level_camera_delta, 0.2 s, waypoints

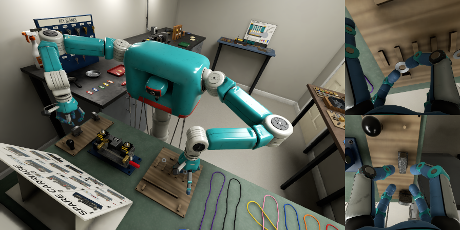R -400 556 548, 0 100 0, -35 0 94, 38, tips 0 -25 123, 26 0 123, 0 26 123, -25 0 123. L 137 607 354, -1 100 -1, -100 -1 -7, 17, tips 0 15 111, 87 0 115, 0 -14 111, -87 0 116. Base. Camera 661, 9 64 76, 99 -14 0

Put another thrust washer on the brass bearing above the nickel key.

R500500500500500500501t500500501i500500500m500500500r500500500 L430460520500517500496t500499499i500500500m500503499r497500497 B500500500
